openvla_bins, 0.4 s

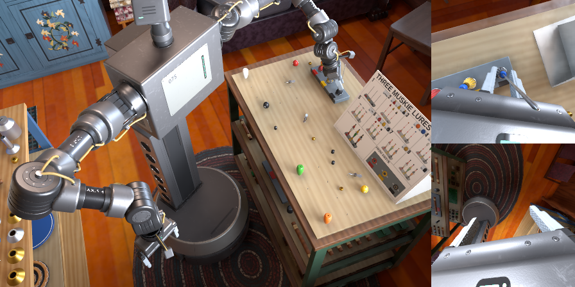R -165 320 1176, 9 60 80, -64 65 -41, 110. L 556 -263 1717, 50 59 63, -21 79 -58, 28. Base. Camera 1355, -9 -60 -80

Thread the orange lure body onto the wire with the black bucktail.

128 128 128 128 128 128 255 108 122 117 128 128 129 65 128 128 128
